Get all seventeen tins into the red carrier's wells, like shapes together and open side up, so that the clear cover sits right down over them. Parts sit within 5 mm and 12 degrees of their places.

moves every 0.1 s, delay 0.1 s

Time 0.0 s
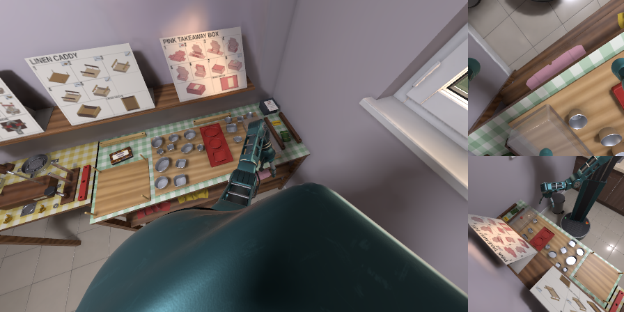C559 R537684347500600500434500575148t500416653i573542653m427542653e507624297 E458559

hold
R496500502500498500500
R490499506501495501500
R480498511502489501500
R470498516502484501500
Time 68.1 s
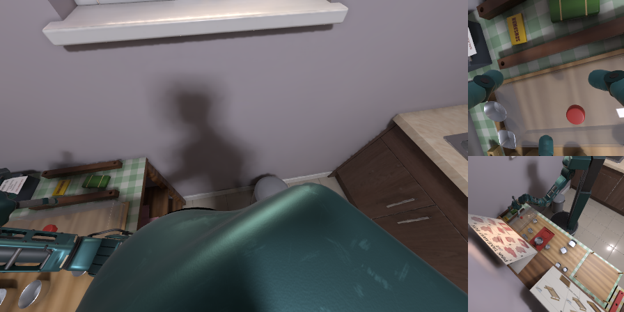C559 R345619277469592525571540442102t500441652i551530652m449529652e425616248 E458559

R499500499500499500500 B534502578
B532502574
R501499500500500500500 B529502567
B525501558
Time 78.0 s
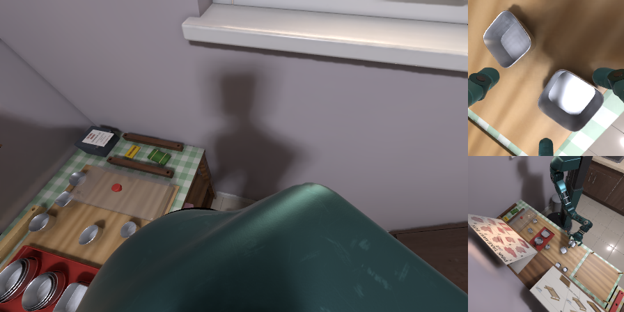C559 R385642144467594509590534475111t500436653i555532652m445532652e454616187 E458559

E537500
E566500
E597500
E624500
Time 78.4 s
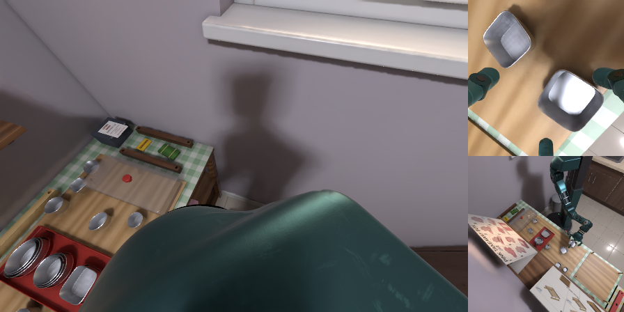C559 R374642160468594513586534463111t500436653i555532652m445532652e449616193 E465559

E644500
E657500
E661500
E658500
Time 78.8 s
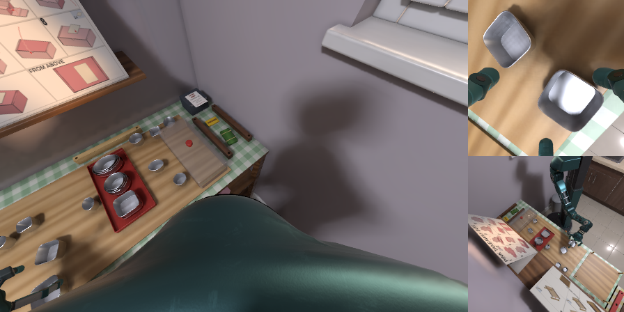C559 R355642240481594529552534422111t500436653i555532652m445532652e435616227 E498559

E645500
E625500
E598500
E566500
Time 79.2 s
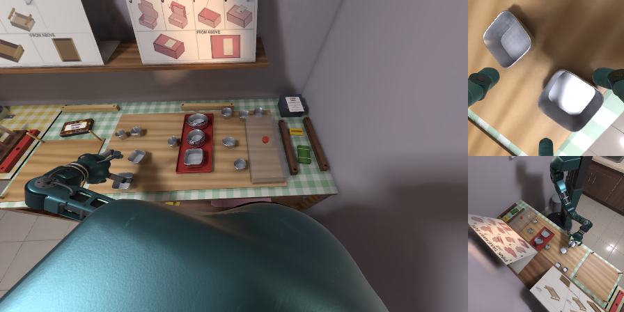C559 R389642326502594534494534406111t500436653i555532652m445532652e445616267 E536559

hold
hold
hold
hold
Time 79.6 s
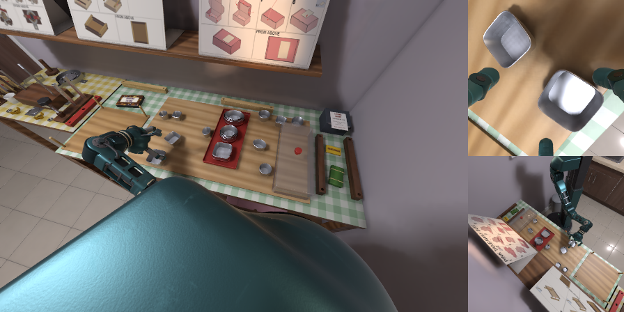C559 R413642348510594533473534410111t500436653i555532652m445532652e454616278 E549559

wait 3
Rt500502500i499499500m501499500
R501500500
Rt500501500
hold
hold
R500509500t500504500i495497500m505497500
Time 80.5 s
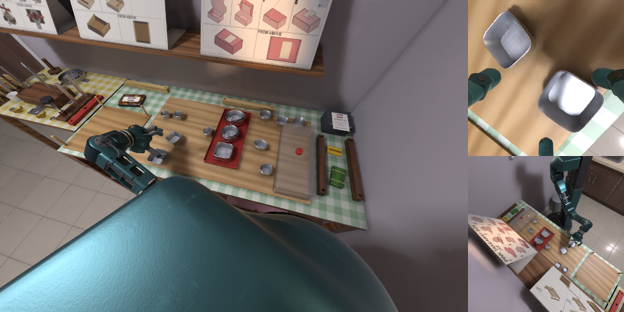C559 R414642349510594533473534410109t500438653i554531652m445532652e455616278 E549559

R500518500t500509500i490494500m510494500
R500518500t500510500i489494500m511494500
R500511500t500508500i491495500m510494500
R500505500t500505500i496497500m505497500
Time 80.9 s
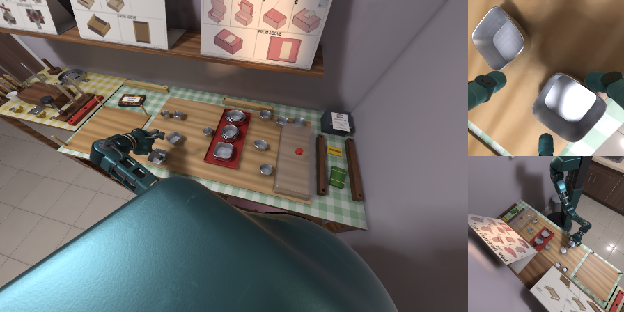C559 R414648349510594533473534410091t500446653i546527652m454527652e456617277 E549559

Rt500504500i500500501m500500501
Rt500504500i501500500m499500500
Rt500502500i495497500m505497500
Rt500505499i489494498m511494498
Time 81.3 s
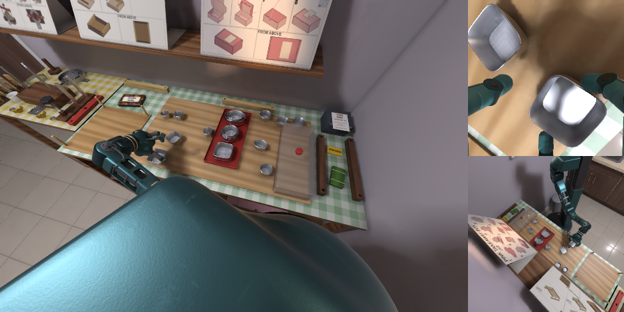C559 R414649349510594533473534410083t500452653i544526653m456525653e456617277 E549559

R501499500t500509498i484491497m516491497
R504494500
R509488500t500497500i498499500m502499500
R519487502t500493501
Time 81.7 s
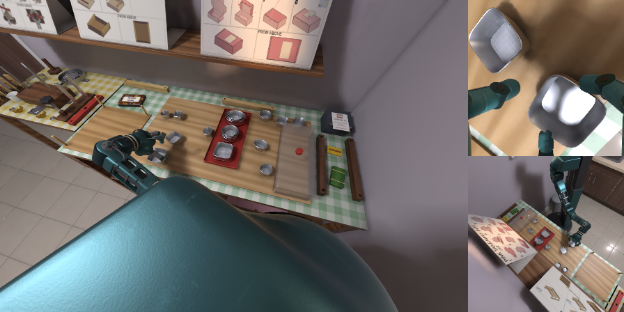C559 R415647349510594533473534410075t500460651i542524652m458524652e456618277 E549559

R531490503i497498500
R541491504m503498500
R547491504m504498500
R549491504i495497500
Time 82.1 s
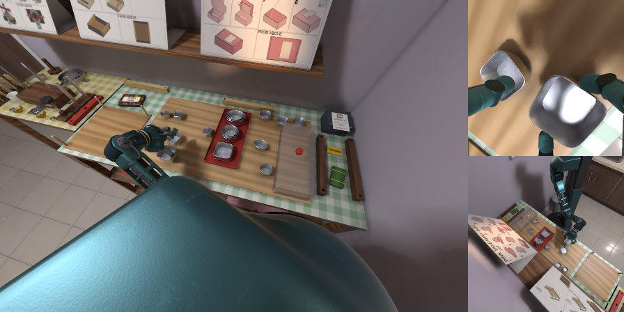C559 R430643350510594533473534410081t500453652i543525652m457525653e463623277 E549559

R549491504m505497500
R549491504i494497500
R549491504m506497500
R549491505
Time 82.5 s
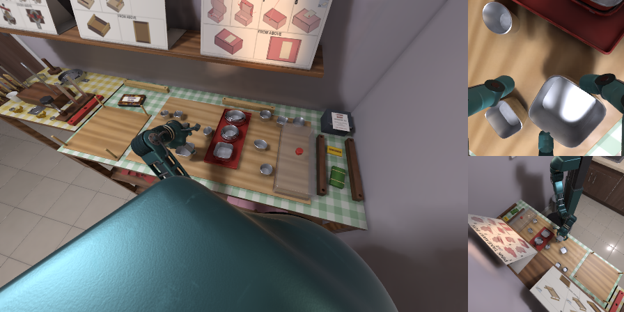C559 R451639351509594533473534410080t500453652i542524653m457525653e474630277 E549559

R549491505i494496499m507496499
R549493504
R548496504i493496499m507496499
R545499504m508496499
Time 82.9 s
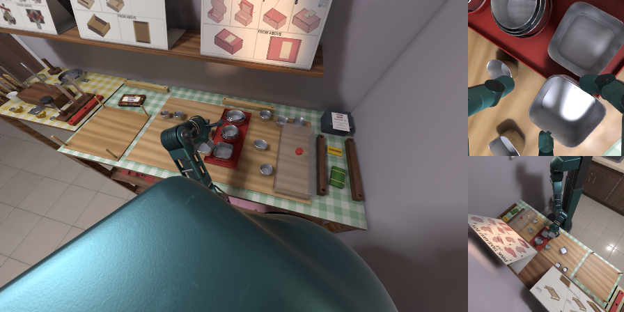C559 R472635353510594533473534410080t500453652i542524653m458524653e485634278 E549559

R540500504i492496499
R531500503m508495499
R521500502i492495499
R510499501500501500500i491495499m509495499
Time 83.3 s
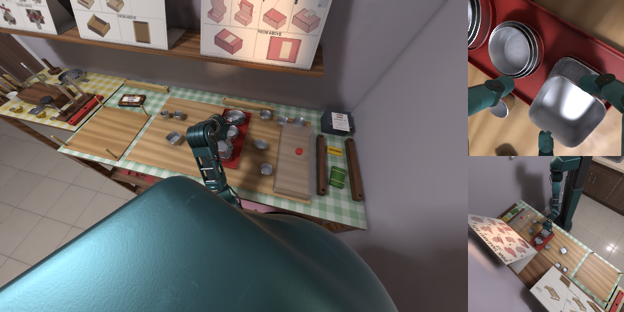C559 R488635354510594533473534410080t500453652i542524653m458524653e493636278 E549559

hold
Rm509495498
Ri490494498m510494498
R500501500t500498501i492495499m508495499
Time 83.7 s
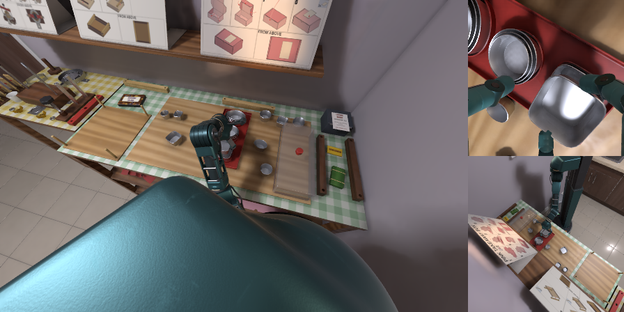C559 R490635354510594533472534410080t500453652i542524653m458524653e494636278 E549559

R501507498
R501514497500499500500
R501517498
R500515500
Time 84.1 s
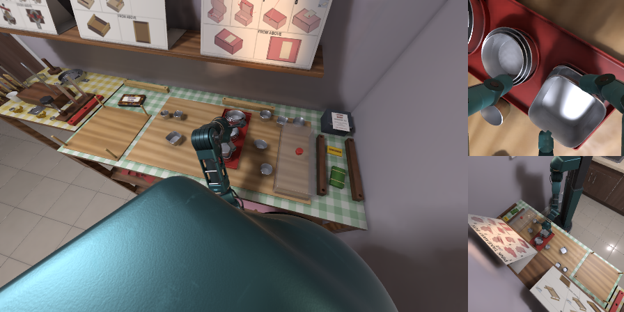C559 R490639354510594533473534410081t500451653i542524653m458524653e495638276 E549559

R500512501
R501508503t500500499m508496498
R501504502
hold
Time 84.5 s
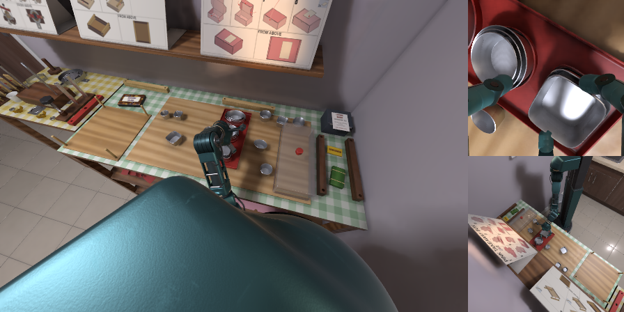C559 R490644354510594533473534410081t500451653i542524653m458524652e497639273 E549559

R500500500i492496498
hold
Rt500497501i495497499m505497500
R500499500t500492501i501500500m499500501
